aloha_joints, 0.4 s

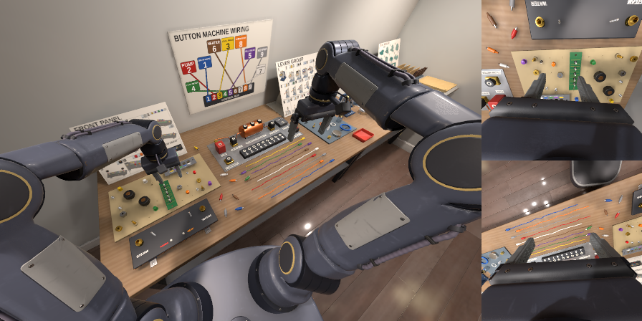R joints 25 2 19 82 -21 93 -8, 380 -367 355, 0 0 -100, 0 100 0, 110. L joints -24 30 -8 92 -17 66 32, 474 124 190, 0 0 -100, -14 99 0, 62. Torso joints 494. Base. Camera 46 -25 704, 62 -20 -75, -31 -95 0
[-0.412, 0.519, -0.147, 1.600, -0.289, 1.146, 0.555, 0.56, 0.439, 0.035, 0.326, 1.432, -0.358, 1.632, -0.144, 1.00, 0.494, 0.000, 0.000, 0.000]

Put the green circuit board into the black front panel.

[-0.266, 0.637, -0.196, 1.647, -0.290, 0.925, 0.514, 0.56, 0.439, 0.034, 0.326, 1.432, -0.358, 1.632, -0.144, 1.00, 0.494, 0.000, 0.000, -0.001]
